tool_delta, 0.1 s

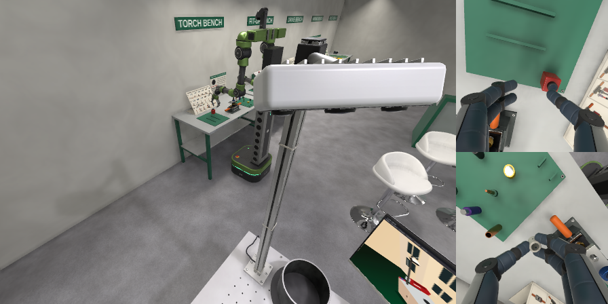R 164 903 2629, 0 100 -1, 17 -1 -98, 3, tips 0 -10 143, 12 13 146, -12 8 145. L -147 953 2285, 1 100 0, -85 1 52, 47, tips 0 32 146, 12 -32 146, -12 -31 146. Base. Camera 1866, 1 59 81, 100 -1 0

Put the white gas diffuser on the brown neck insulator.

R467551456498500500497t500525486i500472484m500479489 L500500500500500500499t500500499i500500500m500500500 B500500500
